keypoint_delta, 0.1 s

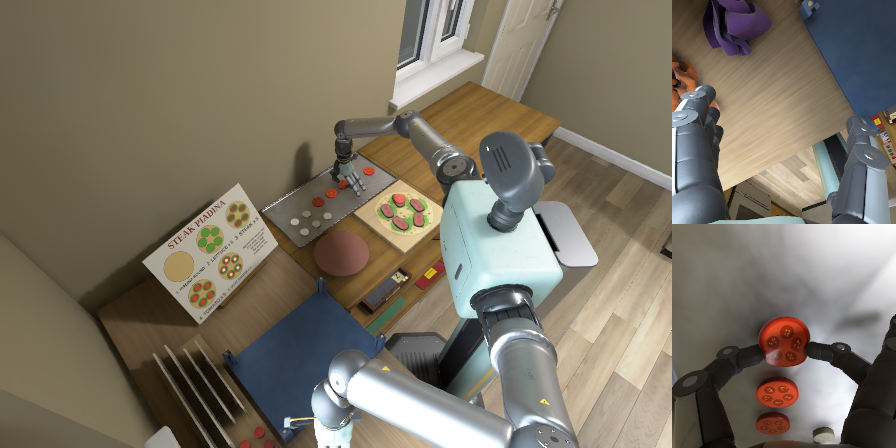R 43 1203 1246, 1 100 -1, 81 -1 -58, 38, tips 0 -28 129, 23 100 132, 0 28 131, -23 99 132. L 2 921 175, 0 100 0, -3 0 100, 126, tips 0 76 145, 23 -74 147, 0 -74 147, -23 -74 147. Base. Camera 1216, 1 77 64, 100 -1 0

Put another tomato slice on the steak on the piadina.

R502499498508499494483501512t500503499i500496503m500496499r500496503 L500500500500500500500500500 B500500500
